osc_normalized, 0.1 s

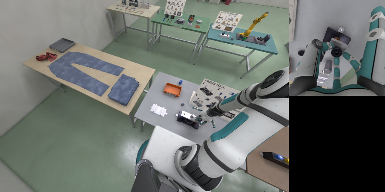R 441 -119 964, 0 0 -100, -87 49 0, 37, tips 0 -27 146, 108 -35 134, 15 22 146, -16 22 146, -108 -35 134. Base. Camera 4 215 1791, 46 22 -86, 42 -91 0

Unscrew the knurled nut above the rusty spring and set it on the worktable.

[0.001, 0.000, 0.004, 0.000, 0.001, -0.090, 0.53, 0.000, 0.000, 0.000, 0.000, 0.000, 0.000, 0.000, 0.000, 0.000, 0.000, 0.000, 0.000, 0.000, 0.000, 0.000, 0.000, 0.000, 0.000]
